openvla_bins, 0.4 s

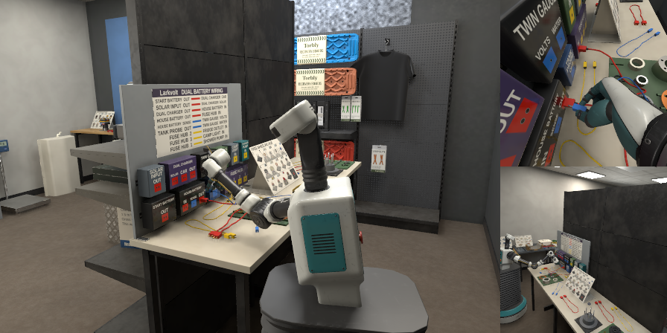R -190 108 1728, -57 75 35, 56 5 82, 1, tips 16 36 124, 16 59 125, 7 46 63, -10 43 56, -22 42 51. Base. Camera 1453, -2 -98 -21

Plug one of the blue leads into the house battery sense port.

107 167 119 107 116 139 0 128 128 128 128 128 128 128 128 128 128 128 128 128 128 128 128 128 128
